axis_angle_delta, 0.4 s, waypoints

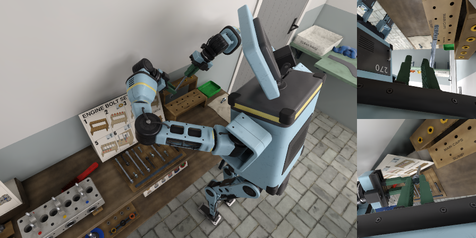R 447 73 351, 39 44 -81, -35 -74 -57, 13. L 455 169 292, -38 -60 -71, 82 -57 4, 21. Base. Camera -86 753 1002, 42 -50 -76, -71 -70 7

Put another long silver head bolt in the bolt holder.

right position: 5.6 -8.0 3.4; rotation: -0.86 0.22 0.46 20.2; gripper: 0.0
left position: -1.6 6.6 -8.3; rotation: 0.30 -0.56 -0.77 25.9
base: 0.0 0.0 0.0
